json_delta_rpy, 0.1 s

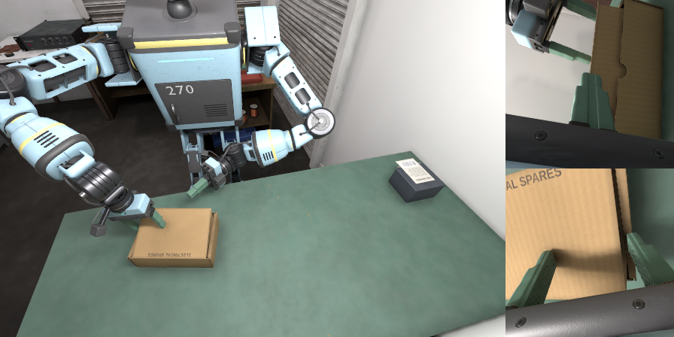R 519 -150 101, 2 20 -98, -12 -97 -20, 78. L 427 -27 116, 68 -73 -9, -6 7 -100, 0. Base. Camera 884 131 701, -68 6 -73, 11 99 -1

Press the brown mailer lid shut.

{"right": {"position": {"x": 0.7, "y": 0.5, "z": -0.7}, "rotation": {"roll": -3.5, "pitch": 0.7, "yaw": 0.0}, "grip": 0.91}, "left": {"position": {"x": 0.5, "y": 28.0, "z": 4.5}, "rotation": {"roll": 0.2, "pitch": 0.0, "yaw": 0.7}}}
